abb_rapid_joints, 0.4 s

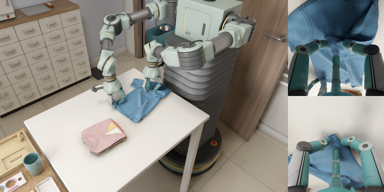R joints 83 23 -100 75 -113 85 -8, 564 -109 857, -4 11 -99, -82 -57 -3, 24, tips 0 -20 146, 17 10 147, -17 10 146. L joints 91 4 -109 110 106 -82 76, 360 -59 883, 0 -4 -100, -57 82 -4, 37, tips 0 26 146, 23 -13 147, -23 -13 146. Torso joints 391. Base. Camera 1035 640 1642, -51 -57 -65, -74 67 0
T_ROB_R: MoveAbsJ [82.7,22.9,-100.4,75.3,-112.6,85.4,-7.8], vmax, fine, tool0;
T_ROB_R: g_MoveTo 24.2;
T_ROB_R: Set_thumb [0.0,-20.4,146.4];
T_ROB_R: Set_index [17.4,10.0,146.6];
T_ROB_R: Set_middle [-17.2,10.0,146.4];
T_ROB_L: MoveAbsJ [91.0,3.6,-109.5,110.5,106.4,-81.9,76.1], vmax, fine, tool0;
T_ROB_L: g_MoveTo 36.6;
T_ROB_L: Set_thumb [0.0,26.2,146.3];
T_ROB_L: Set_index [22.6,-13.5,146.8];
T_ROB_L: Set_middle [-23.0,-12.9,146.3];
Set_torso [391.0];
Set_base [0.0,0.0,0.0];

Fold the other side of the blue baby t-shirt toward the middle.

T_ROB_R: MoveAbsJ [82.5,22.9,-100.3,75.1,-112.6,85.3,-7.9], vmax, fine, tool0;
T_ROB_R: g_MoveTo 26.7;
T_ROB_R: Set_thumb [0.0,-20.0,146.6];
T_ROB_R: Set_index [20.3,11.1,148.3];
T_ROB_R: Set_middle [-17.2,10.2,146.4];
T_ROB_L: MoveAbsJ [88.6,1.4,-111.5,107.0,105.7,-82.8,72.7], vmax, fine, tool0;
T_ROB_L: g_MoveTo 36.3;
T_ROB_L: Set_thumb [0.0,26.8,146.3];
T_ROB_L: Set_index [22.5,-13.2,146.8];
T_ROB_L: Set_middle [-23.6,-12.9,146.3];
Set_base [0.1,0.0,0.0];
